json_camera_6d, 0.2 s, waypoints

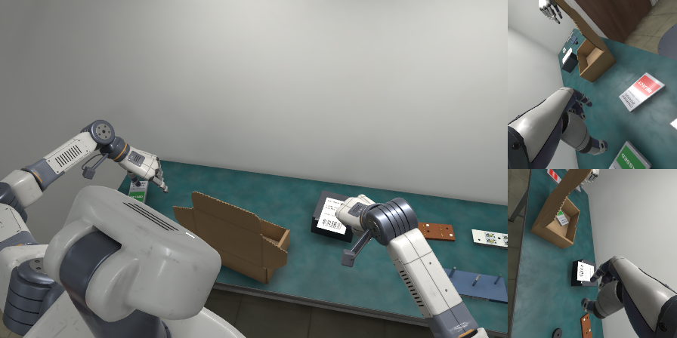R 238 146 1011, 32 49 81, -62 -54 57, 21, tips 15 22 124, 15 72 125, 6 43 74, -10 40 66, -22 39 60. L -301 52 1282, 10 55 83, -95 -20 24, 52, tips 15 -1 124, 15 -92 126, 6 -44 74, -10 -40 66, -21 -39 60. Camera 1028, -3 -71 -70
{"right": {"position": [0.238, 0.146, 1.011], "rotation": [-0.719, 0.682, -0.134, -0.618, -0.539, 0.573], "gripper": 0.021, "thumb": [0.015, 0.022, 0.124], "index": [0.015, 0.072, 0.125], "middle": [0.006, 0.043, 0.074], "ring": [-0.010, 0.040, 0.066], "little": [-0.022, 0.039, 0.060]}, "left": {"position": [-0.301, 0.052, 1.282], "rotation": [-0.298, 0.809, -0.507, -0.950, -0.197, 0.243], "gripper": 0.052, "thumb": [0.015, -0.001, 0.124], "index": [0.015, -0.092, 0.126], "middle": [0.006, -0.044, 0.074], "ring": [-0.010, -0.040, 0.066], "little": [-0.021, -0.039, 0.060]}}

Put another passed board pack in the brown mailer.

{"right": {"position": [0.238, 0.146, 1.011], "rotation": [-0.719, 0.682, -0.134, -0.618, -0.538, 0.573], "gripper": 0.021, "thumb": [0.015, 0.022, 0.124], "index": [0.016, 0.072, 0.125], "middle": [0.006, 0.043, 0.074], "ring": [-0.010, 0.040, 0.067], "little": [-0.021, 0.039, 0.060]}, "left": {"position": [-0.354, 0.041, 1.319], "rotation": [-0.042, 0.841, -0.539, -0.999, -0.016, 0.052], "gripper": 0.051, "thumb": [0.015, -0.002, 0.124], "index": [0.015, -0.092, 0.126], "middle": [0.006, -0.044, 0.073], "ring": [-0.010, -0.040, 0.066], "little": [-0.021, -0.039, 0.059]}}
